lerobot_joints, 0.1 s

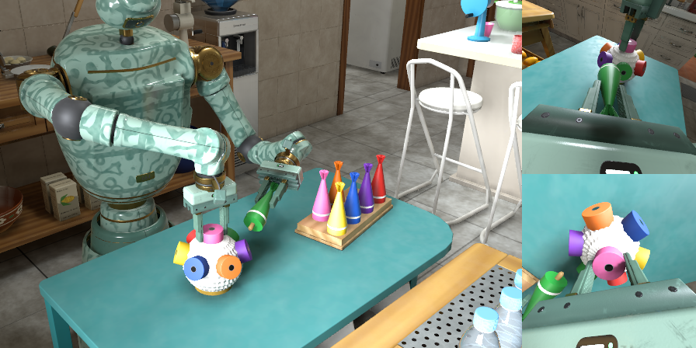R joints 109 9 -107 65 -105 93 -149, 605 -51 141, -1 0 -100, -9 -100 0, 51. L joints 26 22 -5 107 99 -80 -26, 553 142 138, 44 -82 -35, -88 -47 -2, 30. Torso joints 218. Base. Camera 1556 -628 803, -72 54 -42, 60 80 0
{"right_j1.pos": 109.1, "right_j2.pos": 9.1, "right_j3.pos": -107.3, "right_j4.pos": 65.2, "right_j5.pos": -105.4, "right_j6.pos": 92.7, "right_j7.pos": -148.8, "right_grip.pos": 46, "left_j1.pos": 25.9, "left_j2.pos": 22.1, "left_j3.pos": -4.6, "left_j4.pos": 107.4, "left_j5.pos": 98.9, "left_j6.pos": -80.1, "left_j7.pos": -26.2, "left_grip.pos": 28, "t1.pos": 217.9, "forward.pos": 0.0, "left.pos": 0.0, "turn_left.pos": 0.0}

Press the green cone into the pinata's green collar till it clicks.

{"right_j1.pos": 108.5, "right_j2.pos": 9.0, "right_j3.pos": -107.4, "right_j4.pos": 65.2, "right_j5.pos": -105.6, "right_j6.pos": 92.2, "right_j7.pos": -148.4, "right_grip.pos": 40, "left_j1.pos": 25.4, "left_j2.pos": 21.9, "left_j3.pos": -4.8, "left_j4.pos": 108.2, "left_j5.pos": 98.3, "left_j6.pos": -79.8, "left_j7.pos": -25.9, "left_grip.pos": 26, "t1.pos": 217.8, "forward.pos": 0.0, "left.pos": 0.0, "turn_left.pos": 0.0}
